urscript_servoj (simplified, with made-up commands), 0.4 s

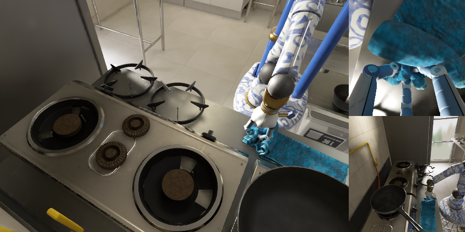R joints 7 -4 12 130 1 53 5, 355 29 19, 1 0 -100, 100 0 1, 10, tips 0 -15 144, 10 5 143, -11 5 143. Torso joints 344. Base. Camera 925 -20 717, -55 -31 -78, -49 87 0
servoj([0.1172, -0.0722, 0.2060, 2.2766, 0.0174, 0.9274, 0.0802])
rq_move(238)
set_thumb([0.000, -0.015, 0.144])
set_index([0.010, 0.005, 0.143])
set_middle([-0.011, 0.005, 0.143])
set_torso([0.344])
set_base([0.000, 0.000, 0.0000])

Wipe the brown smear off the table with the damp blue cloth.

servoj([-0.0092, -0.0080, 0.3450, 2.2034, 0.0094, 0.9340, 0.3503])
rq_move(239)
set_thumb([0.000, 0.005, 0.133])
set_index([-0.015, -0.008, 0.125])
set_middle([0.014, -0.008, 0.125])
set_base([0.000, 0.000, -0.0001])
